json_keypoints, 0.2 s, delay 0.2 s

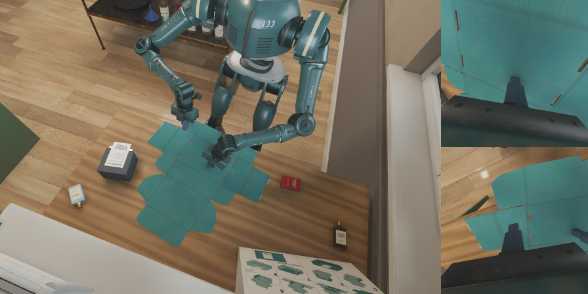R 405 -144 809, 14 0 -99, -1 100 0, 0. L 504 32 756, 12 -30 -95, 4 95 -30, 0. Base. Camera 919 253 1722, -47 -19 -86, -45 89 4
{"right": {"points": [388.3, -144.3, 927.4, 405.4, -153.8, 808.5, 405.2, -133.8, 808.6]}, "left": {"points": [489.6, 67.9, 869.4, 504.7, 41.3, 752.9, 504.0, 22.2, 758.9]}, "base": [0.0, 0.0, 0.000]}

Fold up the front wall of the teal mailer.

{"right": {"points": [320.0, -94.4, 930.3, 346.0, -104.4, 813.1, 345.8, -84.4, 813.1]}, "left": {"points": [485.3, 67.6, 854.3, 497.8, 42.4, 737.2, 497.2, 23.2, 742.9]}, "base": [0.1, 0.0, 0.000]}
